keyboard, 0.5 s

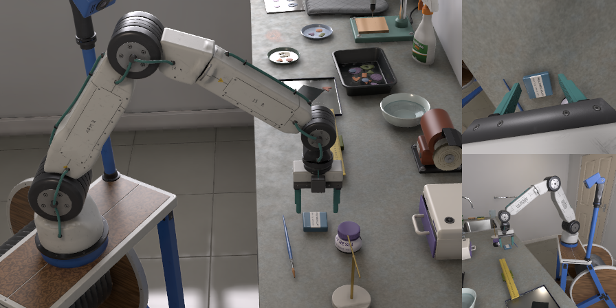R 141 1170 1407, 0 100 0, 100 0 -5, 76. Camera 1209, -3 58 81, 100 5 0

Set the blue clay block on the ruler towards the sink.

> a5 f21 s13
